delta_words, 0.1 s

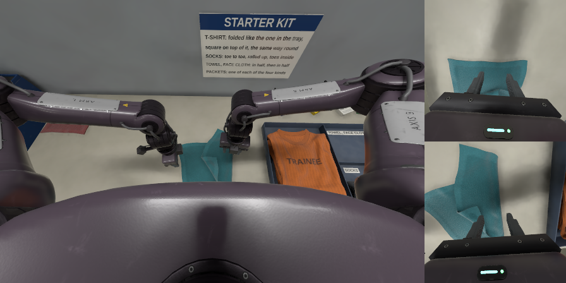R 87 586 248, 1 100 2, 99 0 -15, 50. L -159 590 213, 0 100 2, -14 -2 99, 50. Base. Head 0 63. Camera 716, 0 89 45, 100 0 0

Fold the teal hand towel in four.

R left 1 down 1 away 12 cw 7 L left 1 down 1 away 8 ccw 1 B500500500 E500500
